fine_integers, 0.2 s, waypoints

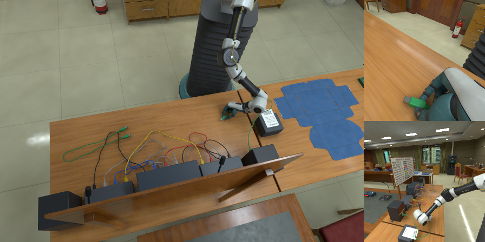R 64 -625 14, -31 -35 -88, -75 66 0, 4, tips 16 33 124, 16 59 125, 7 44 67, -9 40 59, -21 39 54. Base. Camera -188 -1334 1231, 0 45 -89, 98 17 8
6407,-62519,1428,10977,-24482,2766,359,1612,3287,12399,1599,5870,12519,651,4422,6704,-950,4000,5922,-2110,3939,5400,0,0,0

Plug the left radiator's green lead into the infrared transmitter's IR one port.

6658,-62542,3495,10966,-24484,2752,0,1912,6587,10899,2199,2770,10919,651,4422,6404,-955,4015,5749,-2074,3976,5299,11,15,1
